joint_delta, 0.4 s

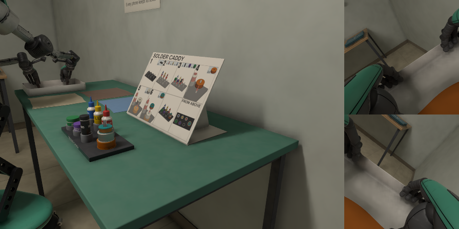R joints 52 4 -26 36 64 -55 -59, 631 -50 37, 4 17 -99, 56 81 16, 68, tips 15 6 124, 21 89 125, 4 90 125, -13 91 122, -27 90 109. L joints 23 7 -48 90 -25 -88 92, 505 52 37, 25 -5 -97, -72 -68 -15, 72, tips 15 -4 125, 21 -90 126, 4 -91 125, -13 -91 122, -27 -90 109. Torso joints 349. Base. Camera -768 -1176 334, 92 25 -30, 26 -97 0

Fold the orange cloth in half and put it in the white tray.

R504494502483502507489503t500497500i500501500m500501500r500501500l499502499 L499499500491499507504501t500501500i500499500m500501500r500500500l500498499 B500500500
